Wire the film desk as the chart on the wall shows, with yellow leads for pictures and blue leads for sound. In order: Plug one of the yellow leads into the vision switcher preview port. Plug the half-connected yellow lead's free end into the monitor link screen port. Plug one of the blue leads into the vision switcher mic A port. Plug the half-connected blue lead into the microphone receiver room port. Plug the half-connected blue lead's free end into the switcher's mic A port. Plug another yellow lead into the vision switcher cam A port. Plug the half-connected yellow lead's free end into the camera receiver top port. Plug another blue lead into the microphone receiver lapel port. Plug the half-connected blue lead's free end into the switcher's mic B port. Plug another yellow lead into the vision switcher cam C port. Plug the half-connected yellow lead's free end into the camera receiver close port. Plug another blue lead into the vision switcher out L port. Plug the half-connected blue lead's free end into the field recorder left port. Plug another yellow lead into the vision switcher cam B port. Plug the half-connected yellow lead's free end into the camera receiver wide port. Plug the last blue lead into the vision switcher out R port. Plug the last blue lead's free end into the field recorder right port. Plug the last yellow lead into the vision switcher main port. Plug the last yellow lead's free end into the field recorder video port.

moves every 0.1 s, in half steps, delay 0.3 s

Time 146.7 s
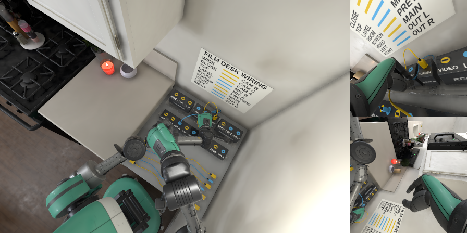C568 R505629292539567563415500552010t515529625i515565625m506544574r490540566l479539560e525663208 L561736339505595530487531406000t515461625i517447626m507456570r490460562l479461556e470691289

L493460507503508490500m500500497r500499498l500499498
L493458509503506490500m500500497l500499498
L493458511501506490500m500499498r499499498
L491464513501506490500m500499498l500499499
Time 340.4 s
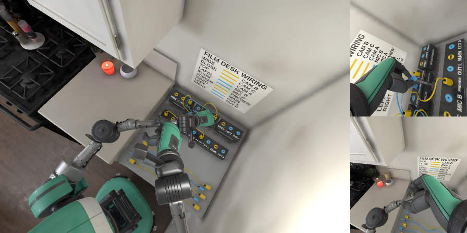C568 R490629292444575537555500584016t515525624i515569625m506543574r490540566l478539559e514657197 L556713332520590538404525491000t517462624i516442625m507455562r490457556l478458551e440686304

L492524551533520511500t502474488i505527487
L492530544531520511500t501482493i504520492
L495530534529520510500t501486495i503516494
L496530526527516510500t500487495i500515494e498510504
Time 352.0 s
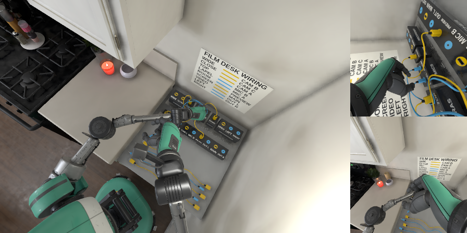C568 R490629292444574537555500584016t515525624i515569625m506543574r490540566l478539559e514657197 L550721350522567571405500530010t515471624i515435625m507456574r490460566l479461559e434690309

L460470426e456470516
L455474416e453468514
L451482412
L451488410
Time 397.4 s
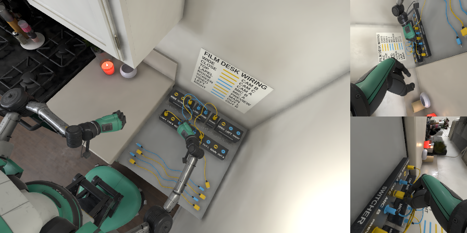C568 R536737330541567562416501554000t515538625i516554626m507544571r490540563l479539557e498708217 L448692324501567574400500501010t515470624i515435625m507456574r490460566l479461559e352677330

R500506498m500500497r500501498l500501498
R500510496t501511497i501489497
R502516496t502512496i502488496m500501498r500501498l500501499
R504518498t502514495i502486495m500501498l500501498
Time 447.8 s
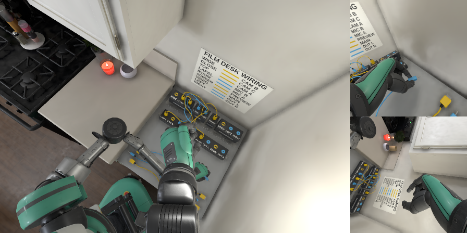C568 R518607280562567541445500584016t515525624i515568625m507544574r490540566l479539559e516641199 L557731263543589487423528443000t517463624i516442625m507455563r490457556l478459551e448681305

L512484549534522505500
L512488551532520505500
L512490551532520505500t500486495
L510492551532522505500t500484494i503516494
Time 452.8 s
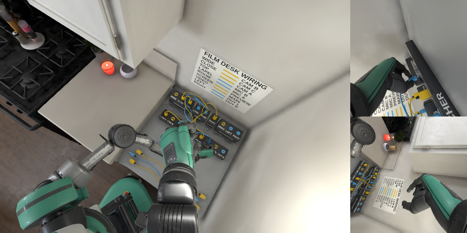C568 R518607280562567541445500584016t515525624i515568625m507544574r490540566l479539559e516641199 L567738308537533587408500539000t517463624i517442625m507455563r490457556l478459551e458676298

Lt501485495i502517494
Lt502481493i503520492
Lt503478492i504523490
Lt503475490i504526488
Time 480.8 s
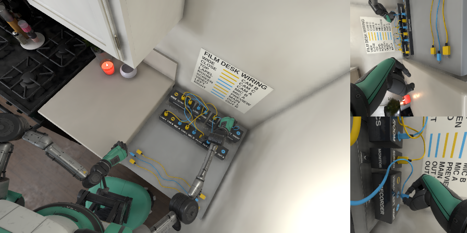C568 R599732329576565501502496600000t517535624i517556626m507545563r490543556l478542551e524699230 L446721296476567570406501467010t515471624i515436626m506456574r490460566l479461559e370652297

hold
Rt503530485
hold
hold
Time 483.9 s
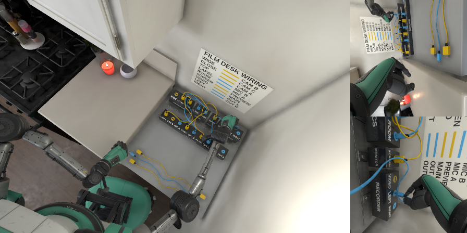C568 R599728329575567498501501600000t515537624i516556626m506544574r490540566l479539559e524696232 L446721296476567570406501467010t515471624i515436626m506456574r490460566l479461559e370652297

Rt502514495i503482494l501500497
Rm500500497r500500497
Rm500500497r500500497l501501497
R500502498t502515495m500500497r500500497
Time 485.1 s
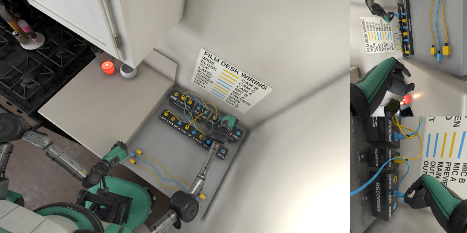C568 R599729329575566499501500600000t514538624i517555626m506544565r490540558l479540552e524697232 L446721296476567570406501467010t515471624i515436626m506456574r490460566l479461559e370652297

R505532492
R507534491t504515495r500501499
R507530493496502502500
R504528494
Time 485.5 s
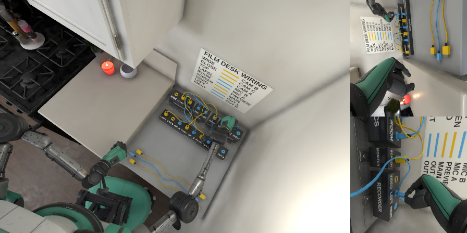C568 R599730328575566500501499600000t512539624i517555626m506545562r490541557l478541551e524697232 L446721296476567571406501467010t515471624i515436626m506456574r490460566l479461559e370652297

R504530494
R507528493
R507528491
hold
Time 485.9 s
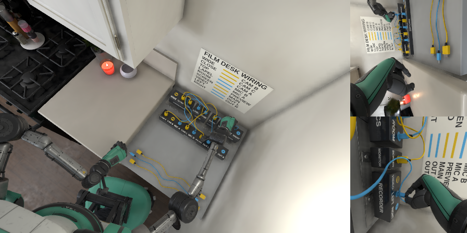C568 R599731328575566500501499600000t511540624i516556627m506545562r490542556l478541551e523698232 L446721296476567570406501467010t515471624i515436626m506456574r490460566l479461559e370652297

hold
R502518494
R500506498
R500498500i503481493r500501500
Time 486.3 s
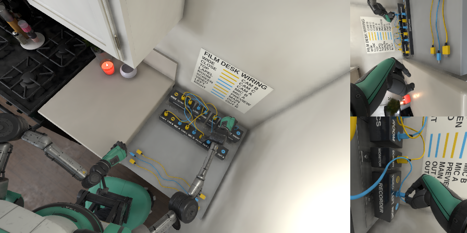C568 R599731328575566500501499600000t511540624i516556627m506545562r490542556l478541551e524698231 L446721296476567570406501467010t515471624i515436626m506456574r490460566l479461559e370652297

R498494502
hold
R496500500
Rt503509497i501489496m500500502r500499502l500499501
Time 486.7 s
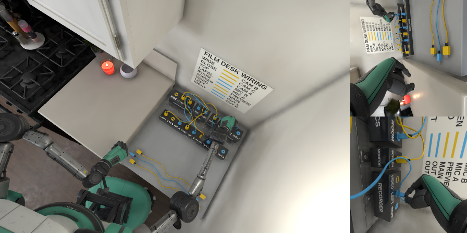C568 R599730328575566498502501600000t512540624i517556627m506545562r490543556l478541551e524698232 L447721296476567570406501467010t515471624i515436626m506456574r490460566l479461559e370652297

Rt503498499i500500498m500499507r500496504l501498505
Rt503491500i499508499m500499510r500498508
Rt503490500i499509499r500499507l500499503
Rt500492501i498508500m500500505l500500502
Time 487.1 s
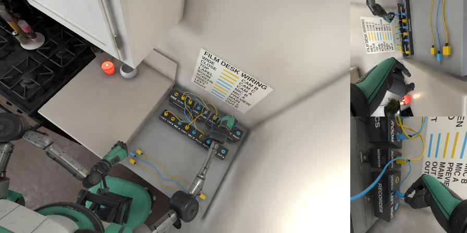C568 R599730329575566498502501600000t512539624i516556626m506545564r490542557l478541552e523697232 L446721296476567570406501467010t515471624i515436626m506456574r490460566l479461559e370652297

Rt500497500i499503500m500500502r500500502l500500502
hold
R498498500r500500501l500500502
R488492499e509500489
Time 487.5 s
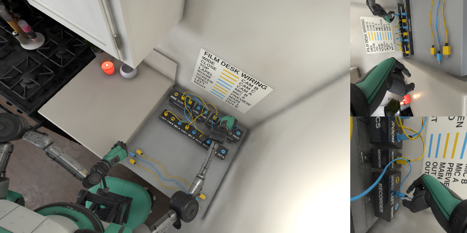C568 R598730329575566498502501600011t515529624i515565625m506544574r490540565l478539557e523697232 L446721296476567570406501467010t515471624i515436626m506456574r490460566l479461559e370652297

R476484500
R468478499l501500501
R468472499502498500500
R472472500
R480476500
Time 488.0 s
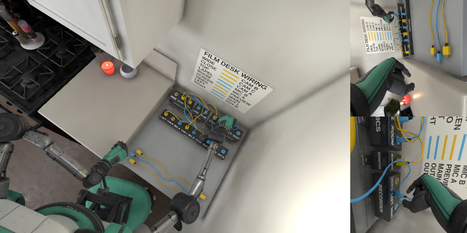C568 R596729329575566498502501600010t516529624i515564625m506544574r490540566l478539559e525698230 L446721296476567570406501467010t515471624i515436626m506456574r490460566l479461559e370652297

R490486501
R496496500500500502500
hold
R500500500
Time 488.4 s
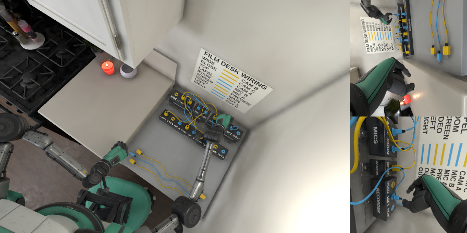C568 R590723329575566499501500600010t516529624i515564625m506544574r490540566l479539559e526698227 L446721296476567570406501467010t515471624i515436626m506456574r490460566l479461559e370652297

hold
hold
L491480517
L479462538
L465462559
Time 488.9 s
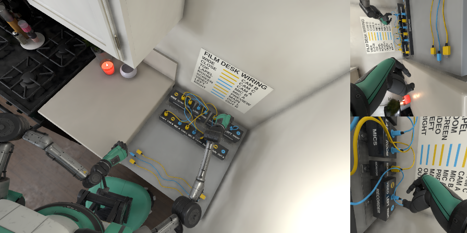C568 R590723329574567499501500600010t516529624i515564625m506544574r490540566l479539559e526698227 L446721296476567570406501467010t515471624i515436626m506456574r490460566l479461559e370652297

L458476573e420482495
L455498579e426494494
L458520575e434508496
L467534557e458516498
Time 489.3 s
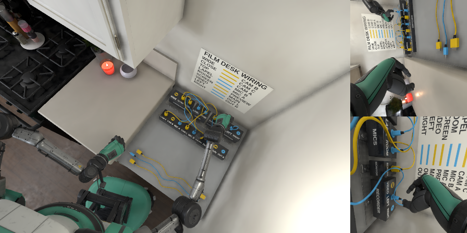C568 R590723329574567499501500600010t516529624i515564625m506544574r490540566l479539559e526698227 L442716303475567571406501467010t515471624i515436626m506456574r490460566l479461559e361649297

L477536538
L488524519
hold
hold
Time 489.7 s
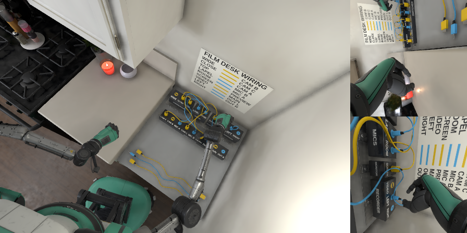C568 R590723329574567499501500600010t516529624i515564625m506544574r490540566l479539559e526698227 L434718318476567570406501467010t515471624i515436626m506456574r490460566l479461559e348649296

hold
hold
hold
Re490510505
R500498500e479522512
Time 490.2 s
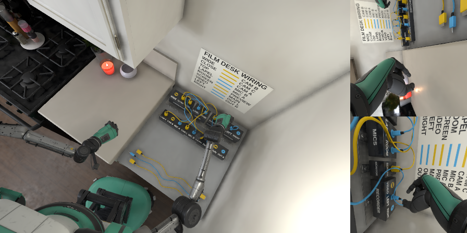C568 R590723329574567499501500600010t516529624i515564625m506544574r490540566l479539559e526699227 L432721321476566571406501467010t515471624i515436626m506456574r490460566l479461559e346651296

Re473528516
Re472528518
Re470526520
Re468524521
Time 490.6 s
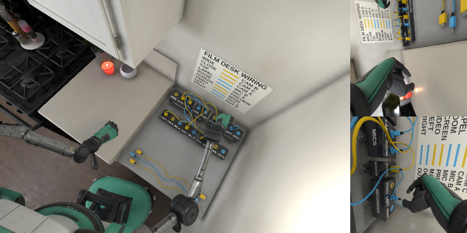C568 R590723329574567499501500600010t516529624i515564625m506544574r490540566l479539559e524701228 L432721321475566571406501467010t515471624i515436626m506456574r490460566l479461559e346651296

R500500498e472520520
Re483510511
hold
hold
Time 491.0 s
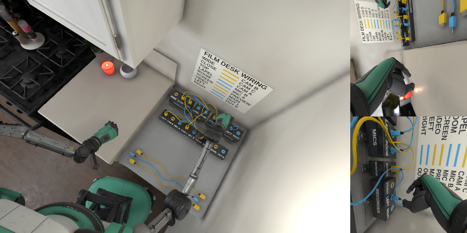C568 R590723329574567499501500600010t516529624i515564625m506544574r490540566l479539559e518706233 L432721321475567571406501467010t515471624i515436626m506456574r490460566l479461559e346651296

hold
hold
R488494495503502506500
R475488490505506514500i500501500
R455482484508508523500
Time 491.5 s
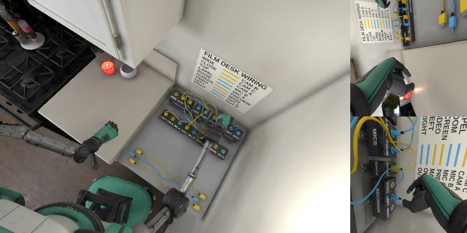C568 R590723329574567499501500600010t516529624i515564625m506544574r490540566l479539559e516707234 L432721321475566571406501467010t515471624i515436626m506456574r490460566l479461559e346651296

R438480479510508529500t500499500
R420480471511508533500
R407482466509510535500
R401486464509510537500
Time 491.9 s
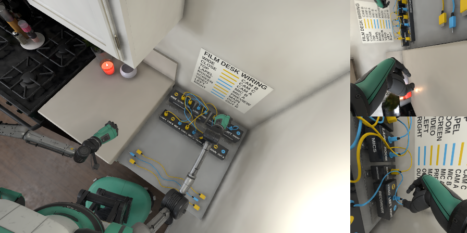C568 R584721327568574499504497600010t516529624i515565625m506544574r490540566l479539559e515709233 L432721321475567571406501467010t515471624i515436626m506456574r490460566l479461559e346651296

R397492463509510535500t500499500i500501500
R397496463509510535500
R397500463509510537500
R397504463509510537500
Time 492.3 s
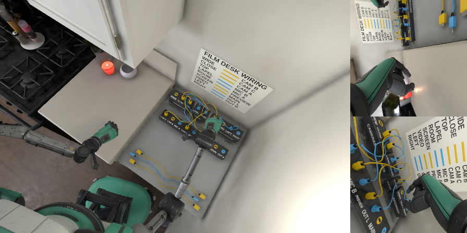C568 R568718321551586501511492599011t515528624i515565625m506544574r490540566l479539559e511717229 L432721321475567571406501467010t515471624i515436626m506456574r490460566l479461559e346651296

R397508465509510535500i500501500
R397512465509510535500
R399514463509510535500t500499500i500501500
R399518463509510535500e455534460
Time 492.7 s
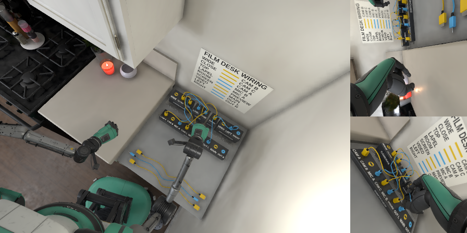C568 R543718312525597506522488597013t515527624i515566625m506544574r490540566l479539559e502725225 L432721321475567571406501467010t515471624i515436626m506456574r490460566l479461559e346651296

R399524463509508537500i500501500e473530442
R399528463509508537500e476528430
R401532464509508535500t500499500e475524422
R403536466511510535500e473520413
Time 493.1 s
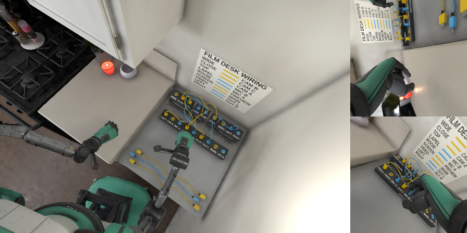C568 R521721305502599513532487594014t515527624i516566625m506544574r490540566l479539559e491734219 L432721321475567571406501467010t515471624i515436626m506456574r490460566l479461559e346651296

R408542468511510537500i500501500e466516409
R418544471511508537500e465508411
R430546474509508535500i499501500e476498410
R446546477509510533500e477492416
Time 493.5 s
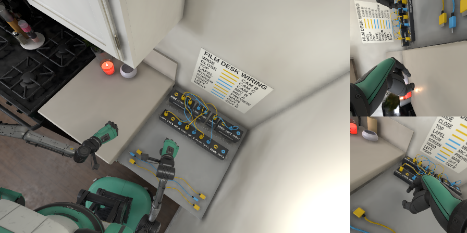C568 R499728297478595521541490591015t515526624i516567625m506544574r490540566l479539559e486739202 L432721321476567571406501467010t515471624i515436626m506456574r490460566l479461559e346651296

R455544482509508533500e476490424
R467540487509508531500e483488438
R477534490508506525500e484490452
R487526493505504514500e493492469
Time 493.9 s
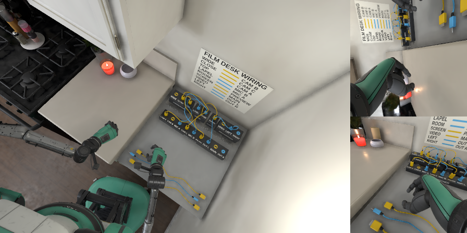C568 R483737292457585530549495587015t515526624i515568625m506544574r490540566l479539559e480739183 L432721321476566571406501467010t515471624i515436626m506456574r490460566l479461559e346651296

R490518497e502492480
Re507496491
R498502500
hold
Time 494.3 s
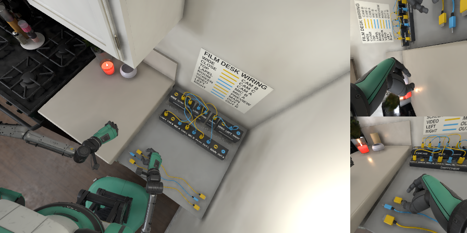C568 R477744290444575536554499584015t515526624i515568625m506544574r490540566l479539559e477737173 L432721321476566571406501467010t515471624i515436626m506456574r490460566l479461559e346651296

hold
hold
R492504503
R483510509
R479518512
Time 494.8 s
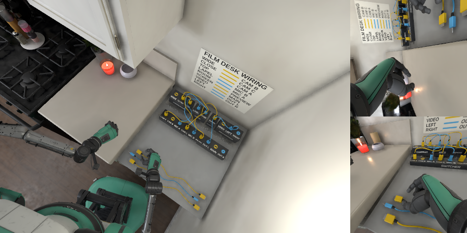C568 R476745290444575536554500584015t515526624i515568625m506544574r490540566l479539559e478736171 L432721321476567571406501467010t515471624i515436626m506456574r490460566l479461559e346651296

R477524512500500502500e500500500
R481528508e516496495
R488528505e515496493
R494522503e502498496
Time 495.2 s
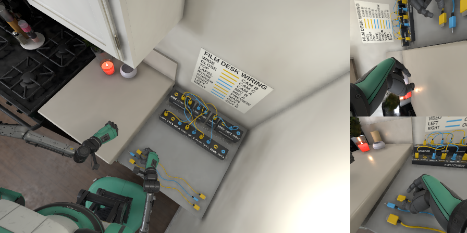C568 R473748292444575536554500584015t515526624i515568625m506544574r490540566l479539559e476737172 L432721321476566571406501467010t515471624i515436626m506456574r490460566l479461559e346651296

R496512502e496500498
R498508500e498500498
Re498502500
hold
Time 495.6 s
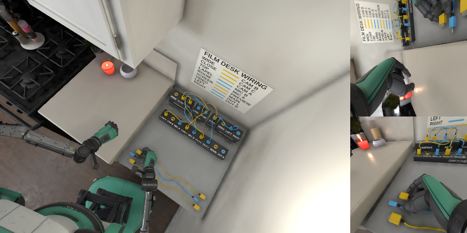C568 R471753293443574536554500584015t516526624i515568625m506544574r490540566l479539559e478736172 L432721321476566571406501467010t515471624i515436626m506456574r490460566l479461559e346651296

Rt499501500i500498500
Rt499503500i500496500
hold
Rt499504500i500496500
R498506500i500495500
Rt499503500i500495500
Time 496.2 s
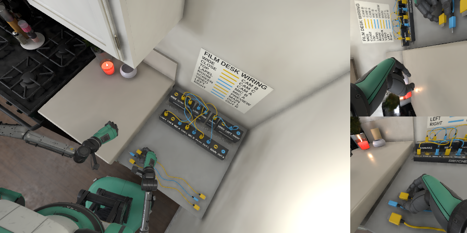C568 R471753293444574537554499584014t516527624i515567625m506544574r490540566l479539559e478736172 L432721321476566571406501467010t515471624i515436626m506456574r490460566l479461559e346651296

Rt499503500i500494500
Rt499504500i500494500
Rt499506498i500492497r500500499
Rt501518494i503481492m500500498r500500497l500500498
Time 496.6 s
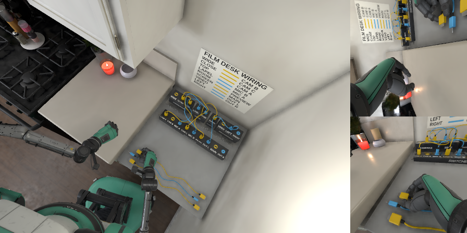C568 R471753293444574537554499584009t516530624i516564626m506544574r490540566l479539559e478736172 L432721321476566571406501467010t515471624i515436626m506456574r490460566l479461559e346651296

Rt502528488i505471486m500500497
Rt502531487i505470486m500500497r500500497l501500497
Ri505470486m500500497r500500497
R500498500m500500497r500500497l501500498
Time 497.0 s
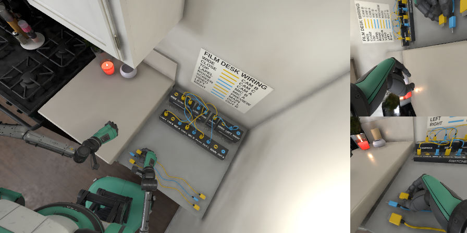C568 R470753293444574537554499584007t516531624i516561625m506544573r490540565l479539559e478737172 L432721321476566571406501467010t515471624i515436626m506456574r490460566l479461559e346651296

R500490500i505470485m500500497r500500497l500500498
R500482500
R500476500t502523491i504477490m500500497r500501497l500500498
R500476500t501515495i503485494m500500497l500501498
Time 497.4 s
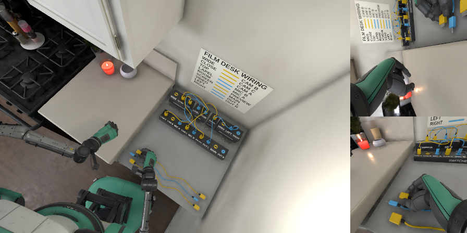C568 R470753293443574536554500584005t516532624i516561625m506544569r490540561l479539556e478737172 L432721321476566571406501467010t515471624i515436626m506456574r490460566l479461559e346651296

R500482500t501513496i500486495m500500497r500501498l500501498
R500488500t503513496m500500497r499501498l500501498
Rm500501498
hold
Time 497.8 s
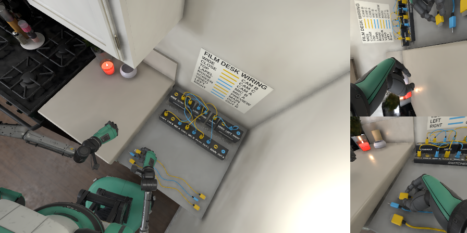C568 R470749293443574536554500584006t515532624i520561626m506544566r491540558l479540553e478737173 L432721321476566571406501467010t515471624i515436626m506456574r490460566l479461559e346651296

Rr500502499l500501499
hold
hold
hold
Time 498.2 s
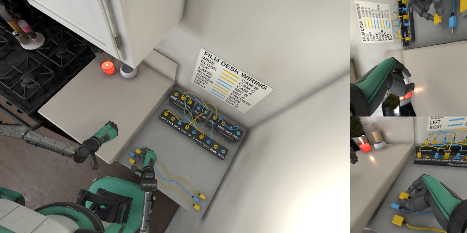C568 R470748293444574536554500584007t516531624i515561625m506545563r490541556l478541551e478737173 L432721321476566571406501467010t515471624i515436626m506456574r490460566l479461559e346651296

R502502500
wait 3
R502490502502496494500
R503482506503492486500
R507472513504484478500
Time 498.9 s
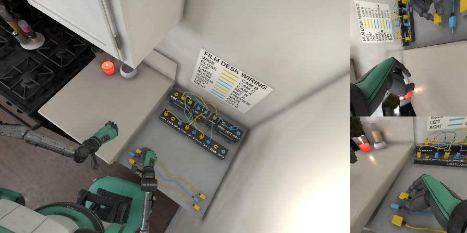C568 R471748293444574536554500584007t516531624i515561625m506545563r490543556l478542550e479737173 L432721321476566571406501467010t515471624i515436626m506456574r490460566l479461559e346651296

R511468517504480472500
R516462523507478470500
R522462528507476470500
R526462530507476468500
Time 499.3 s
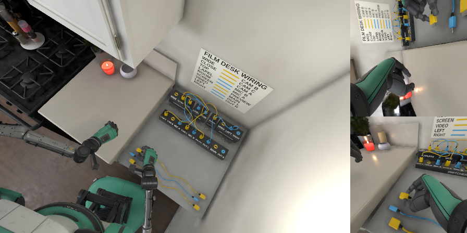C568 R472744295450580534546492588007t516531624i515561625m506545563r490543556l478542550e483737176 L432721321476566571406501467010t515471624i515436626m506456574r490460566l479461559e346651296

R527466532507476468500
R529470537509478469500
R531474537509478471500
R529476537507476470500t501516495i503484495
